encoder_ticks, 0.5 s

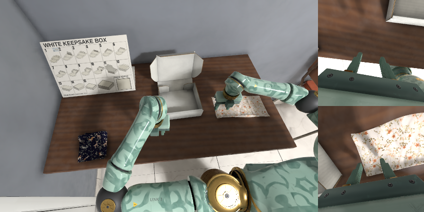R joints 105 -6 -83 74 -138 120 38, 527 93 31, 0 -2 -100, 1 -100 2, 50. L joints 127 99 -84 129 -132 141 -23, 360 437 125, 0 0 -100, 0 -100 0, 50. Torso joints 140. Base. Camera 121 408 764, 50 2 -87, -1 -100 -2
3239,1977,1103,2885,482,3413,2478,50,3491,3179,1088,3520,543,3654,1788,50,140,0,0,2048

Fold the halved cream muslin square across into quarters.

3224,1976,1097,2878,478,3398,2479,50,3491,3178,1088,3520,543,3653,1788,50,140,0,0,2048
